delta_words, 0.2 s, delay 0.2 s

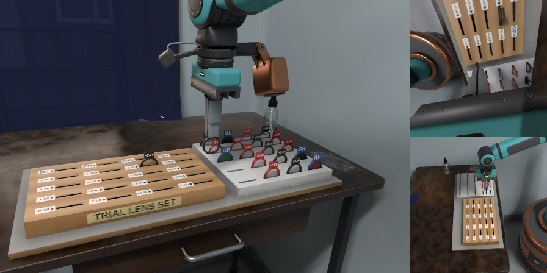R 22 200 571, 1 100 1, -41 0 91, 2. Camera 338, 2 35 94, 100 -4 0

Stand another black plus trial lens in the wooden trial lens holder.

R left 72 down 2 near 56 tipaway 0 close 2
